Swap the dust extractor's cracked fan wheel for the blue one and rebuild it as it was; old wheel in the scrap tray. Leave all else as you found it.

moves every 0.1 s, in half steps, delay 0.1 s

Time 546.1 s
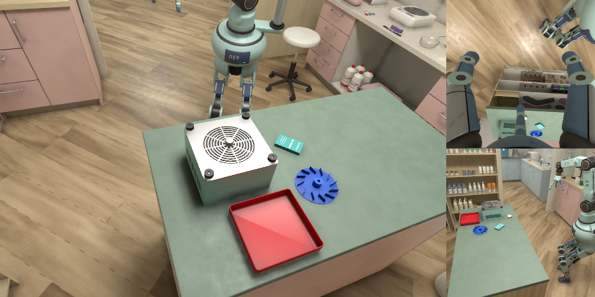C548 R453610563500600500600500491142t500418647i571541647m429541647e525529609

hold
R500494500
R500480500e500480500
R499464499e499460501
R499452496e499450501
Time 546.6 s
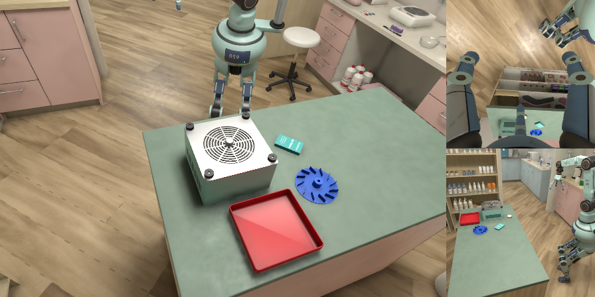C548 R453606564500600499600500491142t500418647i571541647m429541647e525525609

R502446496500500500500e500452503
R501448499e500452503
R500460500e497452503
R499464499e496452501
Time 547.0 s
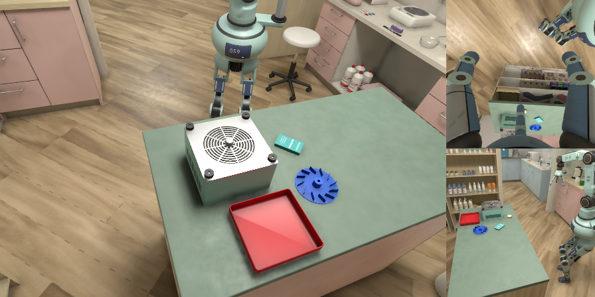C548 R453595563500600499600500491142t500418647i571541647m429541647e525514610

R499468501e496452501
R500482503e493458501
R501498504
hold
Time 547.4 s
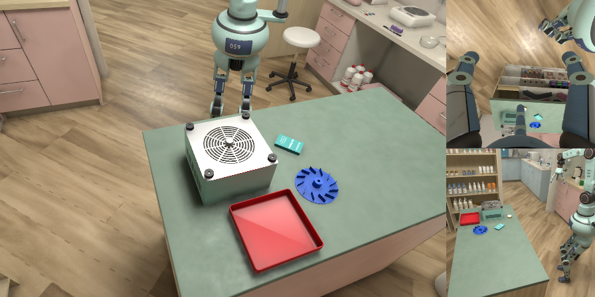C548 R453591563500600500600500491142t500418647i571541647m429541647e524506610

hold
hold
R499496499500500500500
B500500501
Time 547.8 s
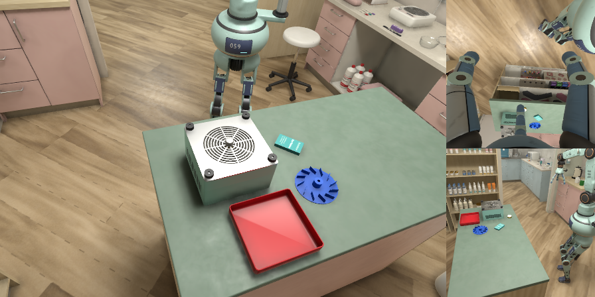C548 R453591564500600499600500491142t500418647i571541647m429541647e524507610

B501498504
B502496509
B502494515
R499500499 B503492521
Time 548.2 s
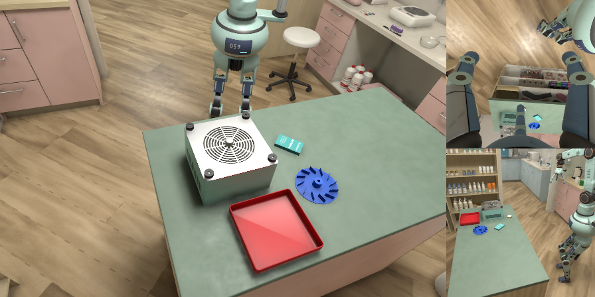C548 R453591561500600500600500494142t500418647i571541647m429541647e523507609

B504490526
B505488531
B506486537
B507484542
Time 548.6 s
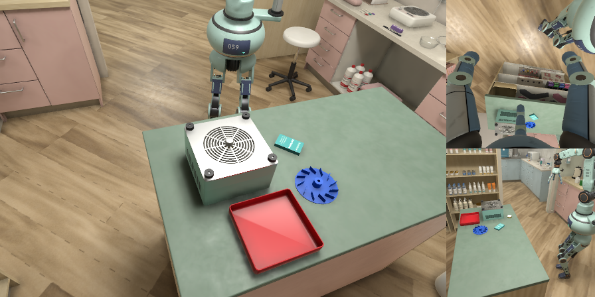C548 R454591552500600500600500503142t500418647i571541647m429541647e519506606

B508482547
B509480551
B510478556
B510478559
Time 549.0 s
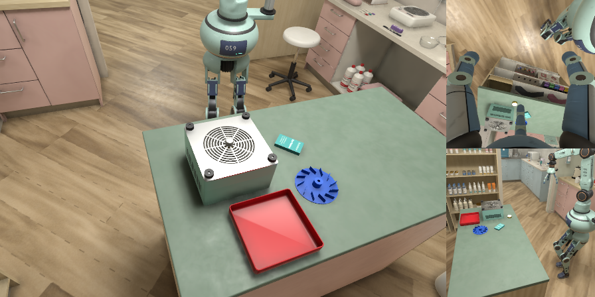C548 R457591537500600500598500518142t500418647i571541647m429541647e513506601

B511476564
B512475567
B512473570
B513471574
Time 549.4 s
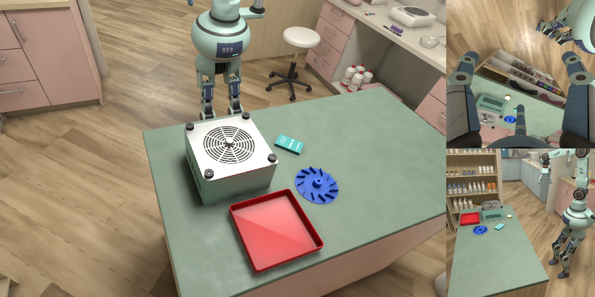C548 R464591519500600500593500537142t500418647i571541647m429541647e507506592

B514471576
B514471578
B514470580
B515468584
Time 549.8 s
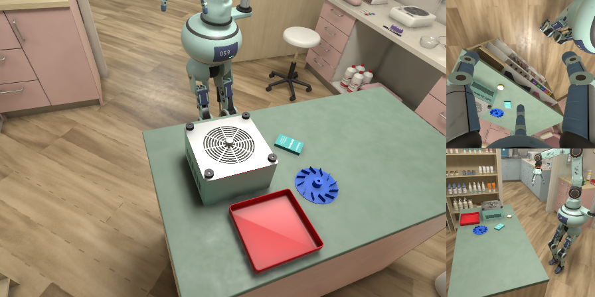C548 R478591499500600500581500558142t500418647i571541647m429541647e501506580

B515468584
B516468586
B516467587
B516467586
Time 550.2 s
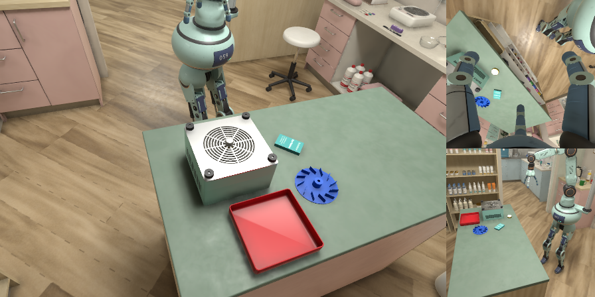C548 R497591482500600500564500577142t500418647i571541647m429541647e499506567

B515468585
B516468587
B516468586
B515468584
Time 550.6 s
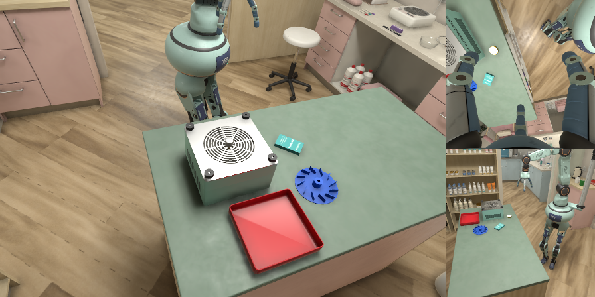C548 R520591471500600500542500591142t500418647i571541647m429541647e500506553

B514468583
B514469582
B514470580
B514472575
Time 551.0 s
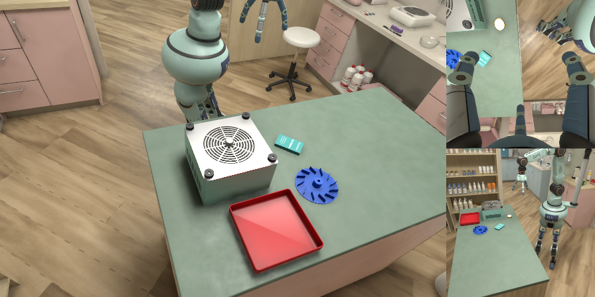C548 R544591465500600500518500598142t500418647i571541647m429541647e505506541

B514472574
B512473570
B511475566
B511476563
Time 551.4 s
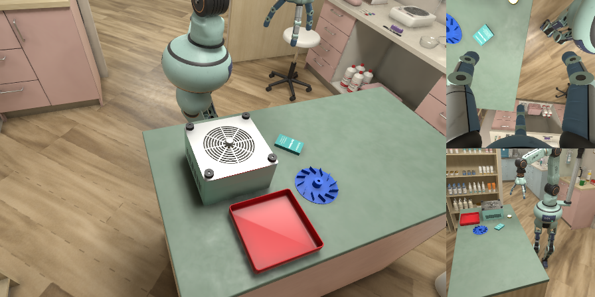C548 R565591466500600500497500600142t500418647i571541647m429541647e511506531

B510477559
B509479555
B509481551
B508483545
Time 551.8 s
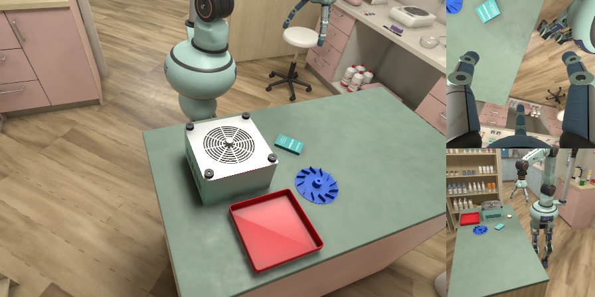C548 R582591469500600500480500598142t500418647i571541647m429541647e517506525

B507484541
B506486537
B505488531
B504490525
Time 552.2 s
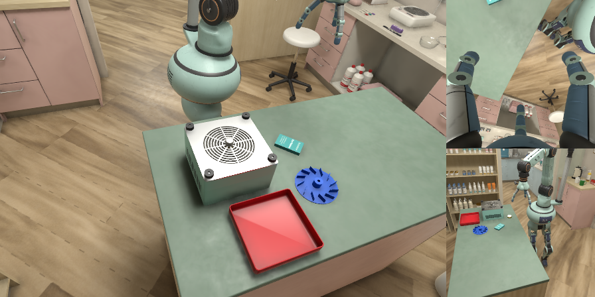C548 R592591473500600500469500595142t500418647i571541647m429541647e522506521

B503492520
B502494514
B501497509
hold
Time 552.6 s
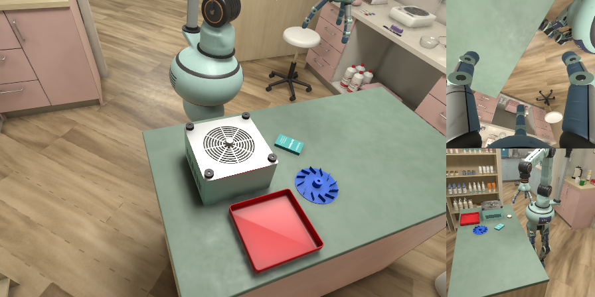C548 R597591475500600500465500594142t500418647i571541647m429541647e524506520

hold
hold
hold
hold
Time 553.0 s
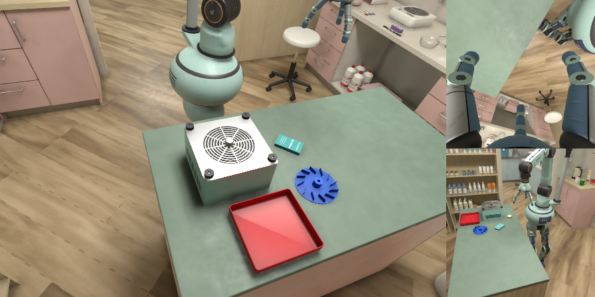C548 R596591476500600500465500594142t500418647i571541647m429541647e524506520

R482506478500548500500t500512500i490494500m510494500
R464512452500596500500
R448516429500612500500t500511500i491495500m510495500
R436520412500614500500t500507499i491495499m509495499
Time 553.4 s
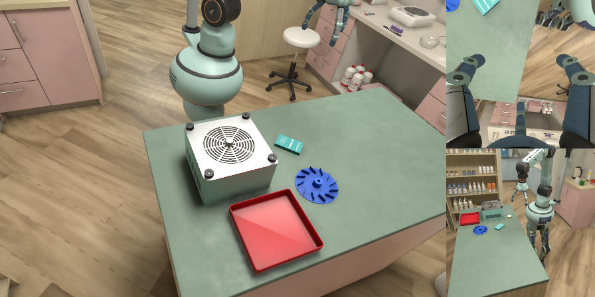C548 R590593466500600501521499598124t500430647i561535647m439535647e523506518

R432522408499612501500t500506500i491495500m509495500
R429522405499616501500t500505500i491495500m509494500
R429522405499616501500t500506500i490494500m510494500
R429522405499616501500t500507500i490494500m510494500
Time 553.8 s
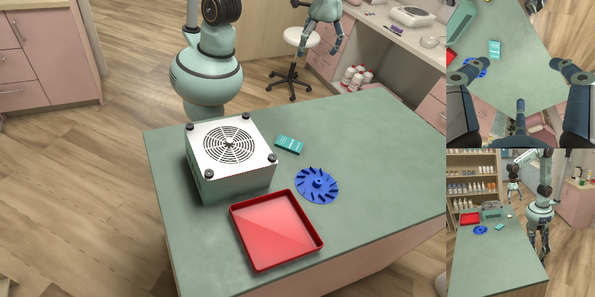C548 R573598444501600501592499539101t500438647i549528647m451528647e524507512

R429522405499614501500t500508500i490494500m510495500
R430522407499612501500t500508500i490494500m510494500
R430522407499612501500t500508500i490494500m510494500
R432522408499612501500t500508500i490494500m510494500
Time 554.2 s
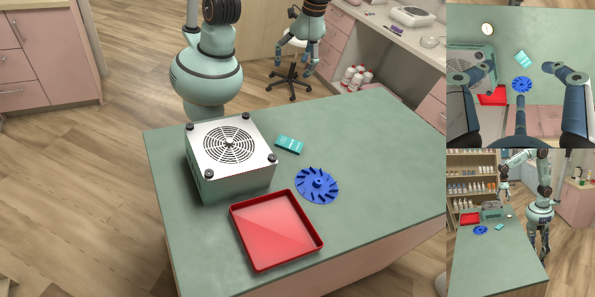C548 R559602426501600501594500466080t500446647i539522647m461522647e525510500

R430522407499616501500t500508500i489494500m511494500
R430522407499614501500t500511500i489494500m511494500
R430522407499612501500t500512500i489494500m511494500
R430522407499614501500t500512500i495497500m505497500
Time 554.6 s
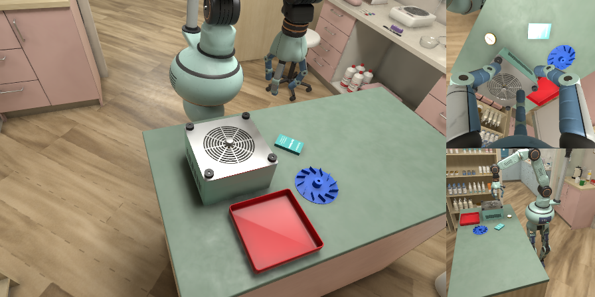C548 R542608403500600501525501403050t500460647i526515647m475515647e523515485

R432522408499614501500t500512500i495497500m505497500
R434522411499612501500t500513500i497498500
R442518423499614501500t500504499i493496498m507496498
R456514440497608503500t500515494i478487489m522488489
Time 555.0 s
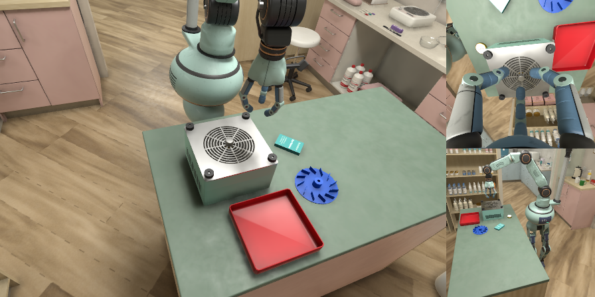C548 R530612387500600501454501411036t500472647i522513647m478513647e519524469

R476508468499570501500t500506498i493496497m507496497
R493502490t500516495i485491492m515491492
R500498500497502500500t500496503i512507505m488507505
hold
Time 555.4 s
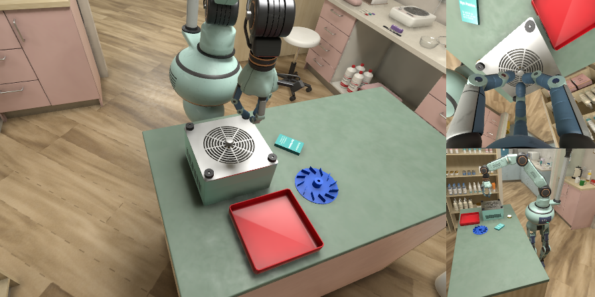C548 R527613383500600500429500430014t500482644i511506642m489507642e518526466

hold
hold
Rm498501501
hold
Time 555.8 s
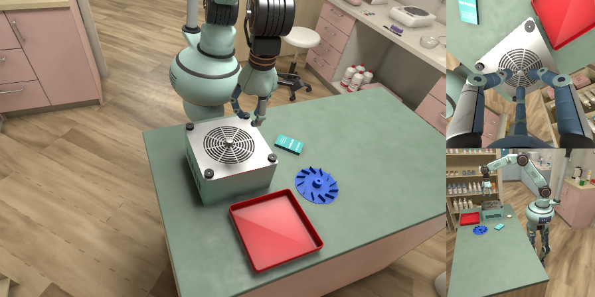C548 R527613383500600500429500430033t500475646i521512646m479512646e518526466

R500498500
R500490500
R501478499500504500500
R513470493500520500500
R526470484500540500500
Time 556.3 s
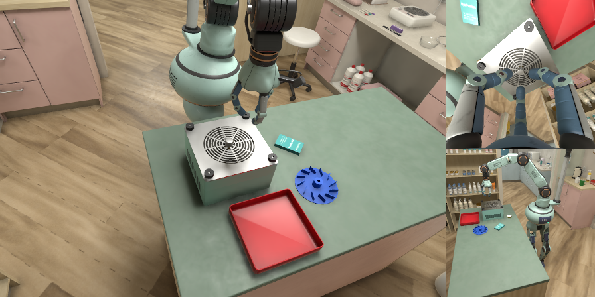C548 R528608382500600500422500437033t500475646i521512646m479512646e518526466

R545478472500570500500
R559492464500596500500
R561520466500604500500
R554542470500606500500
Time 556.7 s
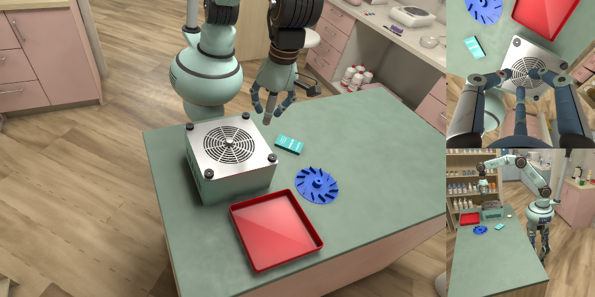C548 R540609375500600500400500502033t500475646i521512646m479512646e523532460

R539560478500608500500
R525572485497608500500
R512578492497610500500
R506572497499602499500
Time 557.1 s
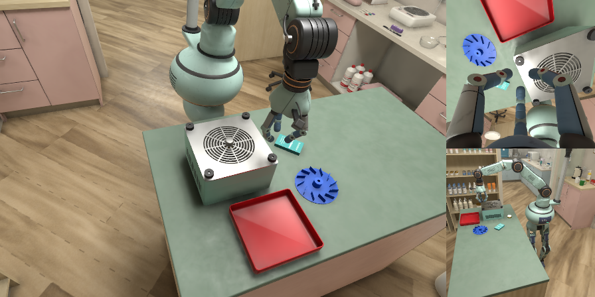C548 R545622372500600500425500566033t500475646i521512646m479512646e527539455

R504564499499578499500
R500550500500550500500
R500528500500524500500
hold
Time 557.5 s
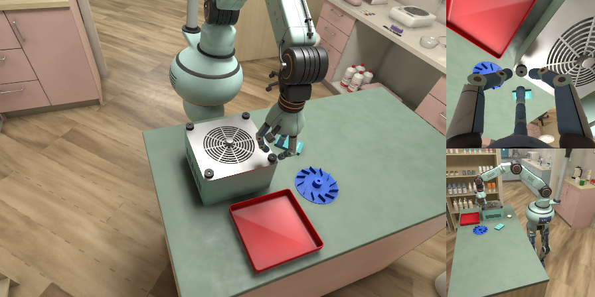C548 R545633372500600500458500591033t500475646i521512646m479512646e527542452

hold
hold
hold
R499516501
R497530503
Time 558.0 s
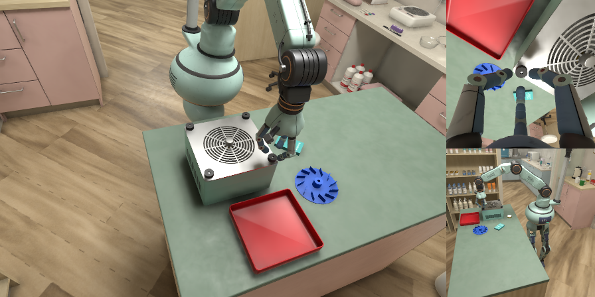C548 R545633372500600500458500591033t500475646i521512646m479512646e527542452

R499532501
R499528501
R500516500
R500506500
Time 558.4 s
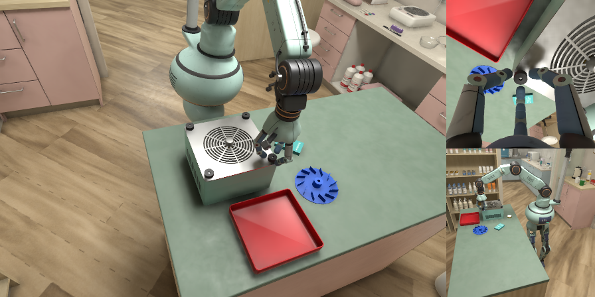C548 R545640372500600500458500591033t500475646i521512646m479512646e528544451

R500500500
Rt500504500i497498500m504498500
hold
Rt500504500m504498500
Rt500504500i497498500m504497500
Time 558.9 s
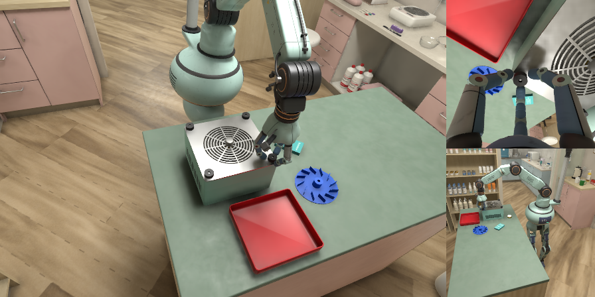C548 R545640372500600500458500591027t500479646i519511646m482511646e528544451

Rt500504500i497498500m504497500
Rt500499500i497498500m504497500
Rt500499500i496498501m500500499
Rt500504498i497498498m505497497
Rt500510496i491495495m511494494
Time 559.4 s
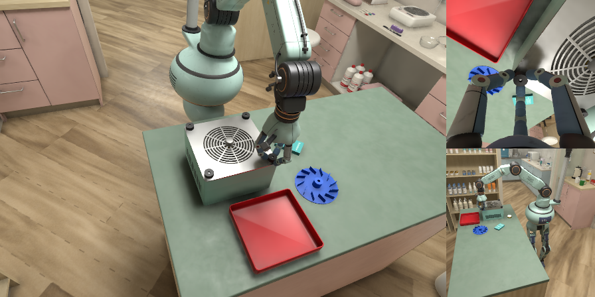C548 R545640372500600500458500591022t500480647i516509647m484509646e528544451

Rt500511496i489494494m513493494
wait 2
R500500500500450500500
R500500500500402500500
R500500500500382500500t500509496i489493494m513494494
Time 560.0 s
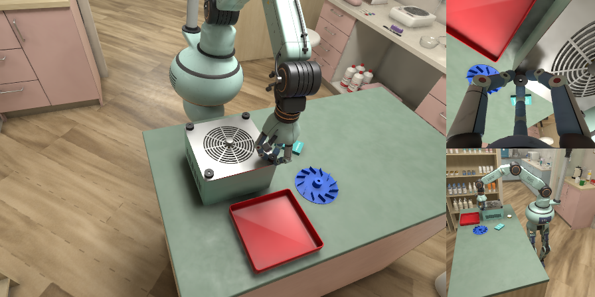C548 R545640372500600500437500577020t500482646i516509646m485508646e528544451

R500500500500380500500t500511495i487492493m514493492
R500500500500380500500t500512495i486491492m516492491
R500500500500378500500i485491492m517492491
R500498500500378500500
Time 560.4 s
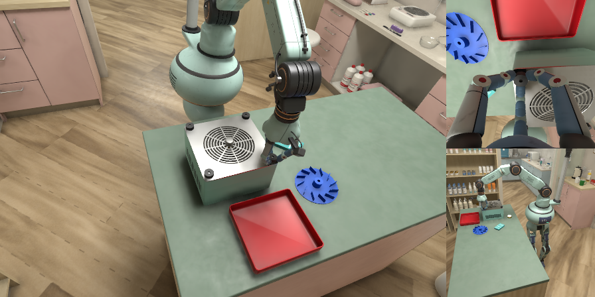C548 R545640372500600500400500500019t500482646i516509646m485508646e528544451

R500498500500380500500
R500500500500380500500
R501500499500380500500
R501500499501380501500
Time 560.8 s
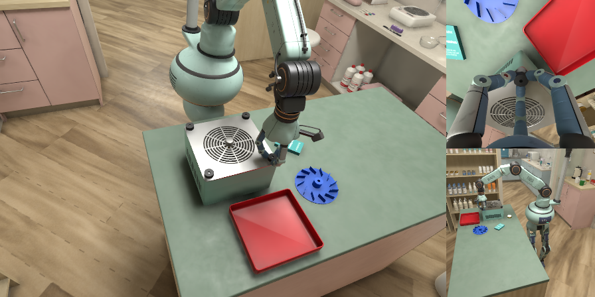C548 R545640372500600500438500422019t500483646i515510646m485509646e528544451

R500500500501380501500
R500500500500380500500
R501500501500378500500
R501500501500380500500m518493490
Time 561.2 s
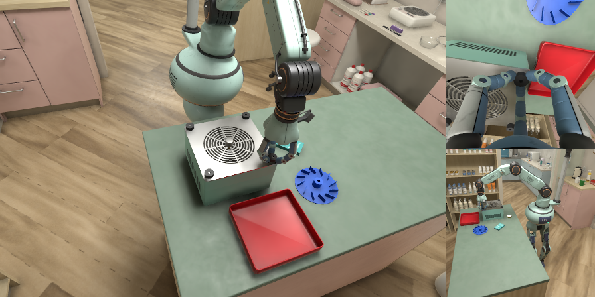C548 R545640372500600500522500402019t500482646i515510646m485508646e528544451

R501500501501380501500
R501500501501380501500
R501500501501378501500
R501500501501380499500
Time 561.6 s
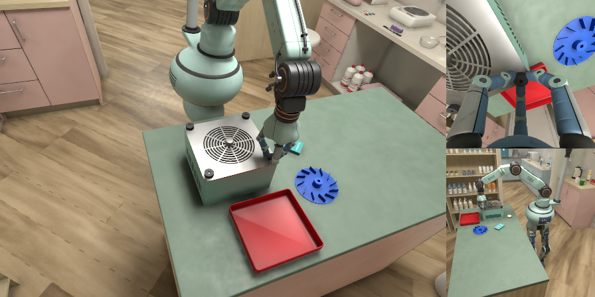C548 R545640372500600500594500467019t500483646i515510646m485509646e528544451

R501500501501380499500
R501500501500378500500
R500500503500380500500
R500500503501378501500
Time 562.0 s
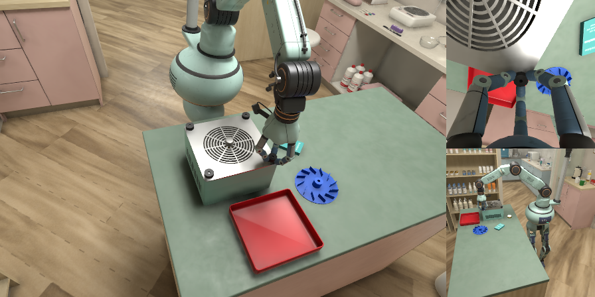C548 R545640372500600500590500544019t500482646i515509646m485509646e528544451

R500500503501380501500t500509496i489493494m514495493
R500500503500380500500t500503499i496497498m505498498
R499500501500396500500t500499500i501501500m499501500
R499500501500480500500t500497500i503502500m497502500
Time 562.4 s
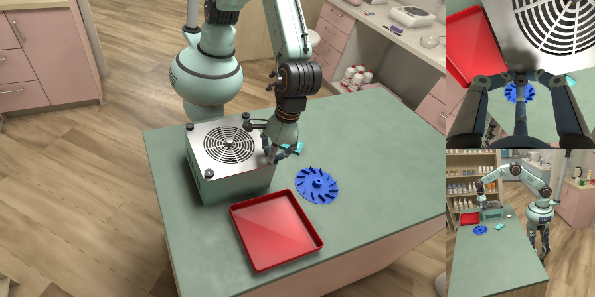C548 R545640372500600500524500597020t500481647i516509646m485509646e528544451

R499500501500568500500t500495500i504502500m496503500
R499500501500610500500
R500500500500620500500
R501500499500620500500m498501500
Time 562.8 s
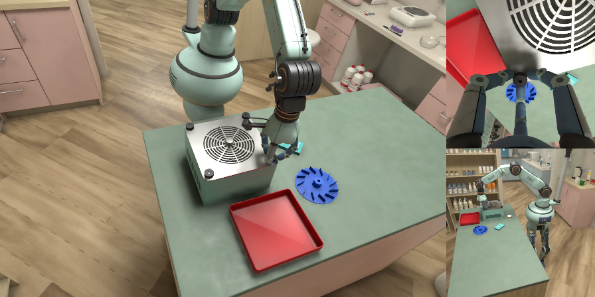C548 R545640372500600500574500567030t500476647i520512646m481511646e528544451

R501500499500618500500t500499500i501500500
R500500500500618500500
R500500500500620500500
R500500500500620500500m499500500
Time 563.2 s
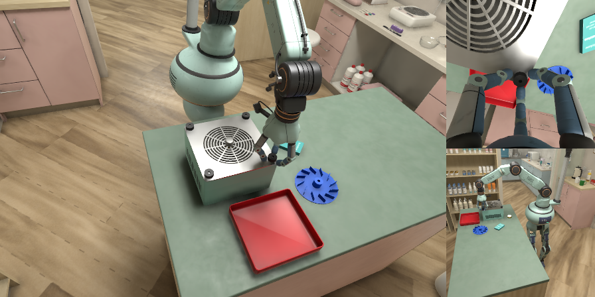C548 R545640372500600500600500496032t500476647i520512646m480512646e528544451

R500500500500622500500i501501500
R500500500500620500500
R500500500500620500500
R500500500500620500500
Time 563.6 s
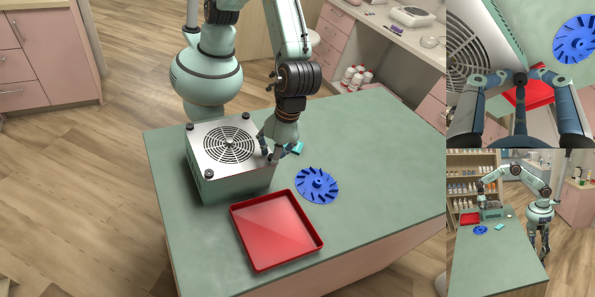C548 R545640372500600500559500419033t500476647i521512646m479512646e528544451

R500500500500620500500
R500500500500622500500
R499500501500620500500
R499500501499618501500
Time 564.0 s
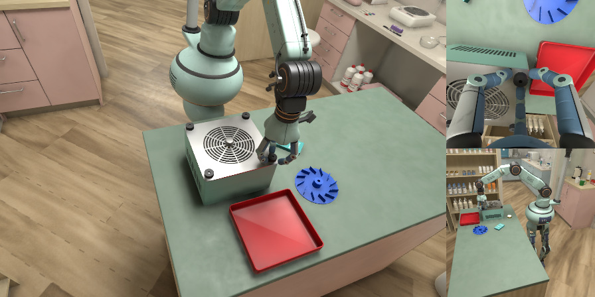C548 R545640372500600501463501407033t500476647i521513646m479512646e528544451

R500500500499620501500
R501500499499622499500
R500500500499618499500
R500500500500620500500
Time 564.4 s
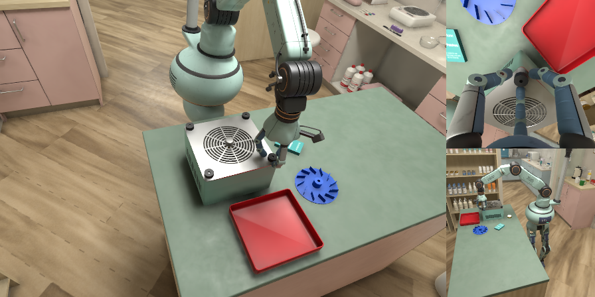C548 R545640372500600500408500460033t500476647i521513646m479512646e528544451

R500500500500622500500
R500500500500622500500
R500500500500620500500t500505500i496498500m504498500
R500500500500618500500
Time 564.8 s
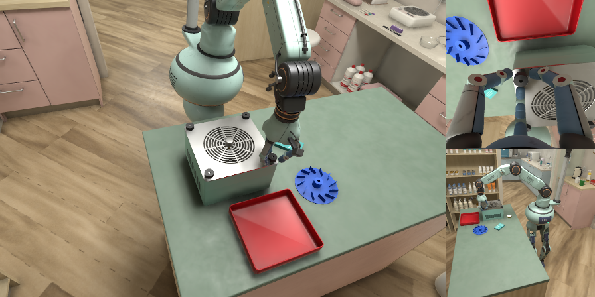C548 R545640372500600500411500547033t500476647i521513646m479512646e528544451

R500500500499614501500t500505500i496498500m504498500
R500500500499572501500t500505500i496497500m504498500
R500500500500526500500t500501500i496497500m504498500
Ri501500500m504498500
